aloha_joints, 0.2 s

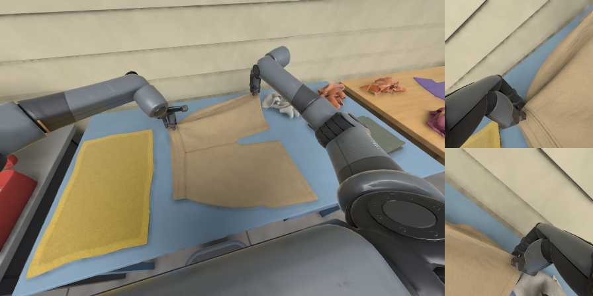R joints 55 48 -36 65 52 -63 20, 766 -350 910, 2 0 -100, 100 0 2, 0, tips 18 37 123, 24 51 125, 6 48 123, -13 48 121. L joints 81 51 -80 84 -120 59 -119, 653 72 875, 2 -1 -100, -100 0 -2, 1, tips 16 -34 124, 24 -53 125, 6 -52 124, -13 -48 121. Torso joints 583. Base. Head -14 52. Camera 124 -19 1331, 60 -15 -78, -25 -97 0
[1.417, 0.881, -1.390, 1.469, -2.088, 1.030, -2.074, 0.01, 0.016, -0.034, 0.124, 0.024, -0.053, 0.125, 0.006, -0.052, 0.124, -0.013, -0.048, 0.121, 0.952, 0.839, -0.622, 1.141, 0.912, -1.094, 0.345, 0.00, 0.018, 0.037, 0.123, 0.024, 0.051, 0.125, 0.006, 0.048, 0.123, -0.013, 0.048, 0.121, 0.583, 0.000, 0.000, 0.000, -0.250, 0.901]

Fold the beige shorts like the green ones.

[1.431, 0.903, -1.386, 1.507, -2.091, 1.051, -2.061, 0.00, 0.020, -0.064, 0.111, 0.022, -0.034, 0.117, 0.006, -0.042, 0.120, -0.012, -0.047, 0.121, 0.932, 0.883, -0.593, 1.230, 0.914, -1.136, 0.373, 0.00, 0.021, 0.064, 0.111, 0.023, 0.033, 0.116, 0.006, 0.043, 0.120, -0.012, 0.048, 0.120, 0.583, 0.000, 0.000, 0.000, -0.250, 0.901]
